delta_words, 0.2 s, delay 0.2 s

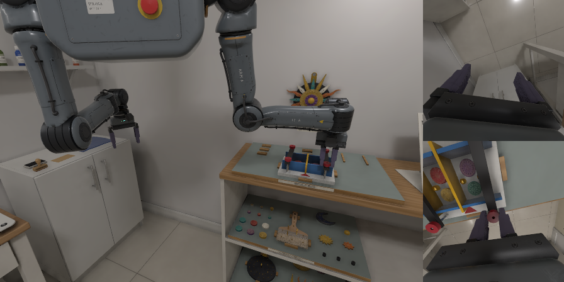R 427 354 711, 1 100 0, 88 -1 -48, 25. L -407 307 896, 0 100 0, -82 0 -57, 94. Base. Camera 456, -1 33 94, 100 4 0

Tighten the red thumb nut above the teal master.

R right 0 cw 29 close 25 B500500500
